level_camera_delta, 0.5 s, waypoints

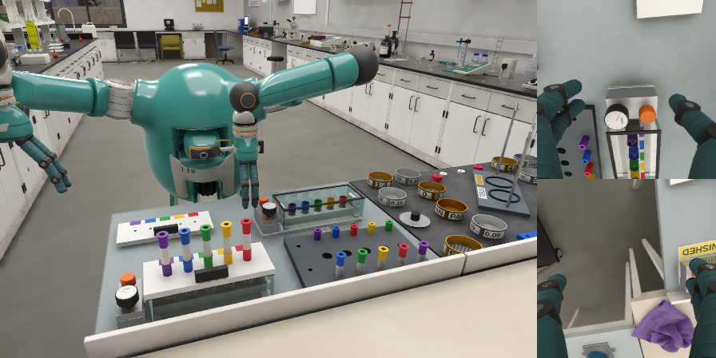R -455 290 603, 0 100 -1, 99 0 15, 126, tips 0 -75 146, 12 74 147, -12 74 147. L -52 407 816, 0 100 -2, -18 2 98, 93, tips 0 55 146, 12 -55 147, -12 -54 147. Camera 527, 0 41 91, 100 -1 0

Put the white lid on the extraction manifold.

R500500500 L315494503504488501514t500507500i500494500m500493500
